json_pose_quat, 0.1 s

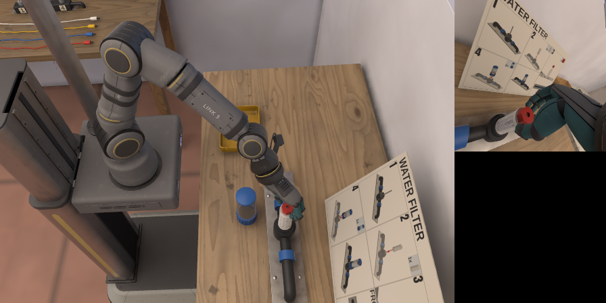R 464 -167 174, -1 1 -100, 67 -74 -1, 34, tips 13 16 104, 18 63 105, 3 62 105. Base. Camera 364 -583 1053, -4 55 -83, 100 -2 -6
{"arm": {"position": [0.464, -0.167, 0.174], "rotation": [0.004, -0.933, -0.361, 0.003], "gripper": 0.034, "thumb": [0.013, 0.016, 0.104], "index": [0.018, 0.063, 0.105], "middle": [0.003, 0.062, 0.105]}, "base": [0.000, 0.000, 0.000]}

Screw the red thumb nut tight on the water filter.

{"arm": {"position": [0.463, -0.168, 0.176], "rotation": [0.001, -0.858, -0.513, 0.000], "thumb": [0.012, 0.016, 0.104]}}
